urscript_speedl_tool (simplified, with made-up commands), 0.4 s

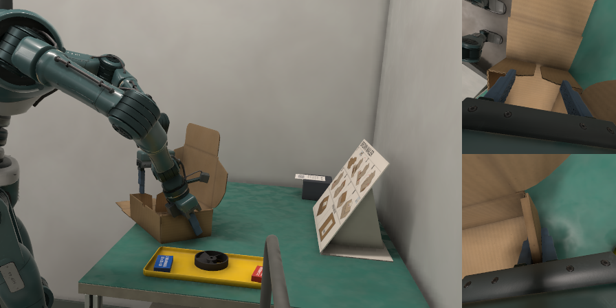R -70 464 1274, 41 88 25, 53 0 -85, 10. L -216 402 1455, 1 100 0, 85 0 53, 77. Base. Camera 1251, 1 19 98, 100 -6 0

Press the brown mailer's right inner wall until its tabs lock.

right: speedl(in_tool([0.008, 0.001, -0.013, -0.01, 0.00, 0.01]), a=5)
right: rq_move(244)
left: speedl(in_tool([0.002, -0.002, -0.042, -0.03, 0.00, 0.04]), a=5)
left: rq_move(95)
set_base([0.000, 0.000, 0.000])
